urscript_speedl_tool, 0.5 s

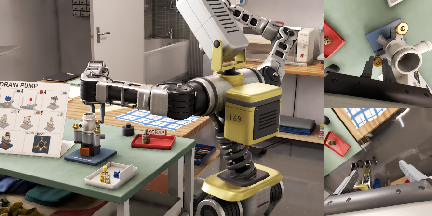R 258 345 2044, 0 100 0, 74 0 68, 110. L -253 568 1807, -1 100 -4, -90 -3 -44, 23. Base. Camera 704, 0 27 96, 100 0 0

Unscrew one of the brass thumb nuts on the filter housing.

speedl(in_tool([0.000, 0.000, 0.000, 0.00, 0.00, 0.00]), a=5) # right
rq_move(0) # right
speedl(in_tool([0.001, 0.000, 0.000, -0.01, -0.01, -1.91]), a=5) # left
rq_move(255) # left
set_base([0.000, 0.000, 0.000])
